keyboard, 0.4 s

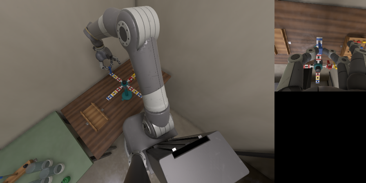R -239 562 569, 4 100 4, 65 -6 76, 7, tips 0 -16 175, 30 94 176, 0 15 176, -30 94 176. Base. Camera 869, 0 86 50, 100 0 0

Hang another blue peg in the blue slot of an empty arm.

> a2 f6 i1 l1 x7
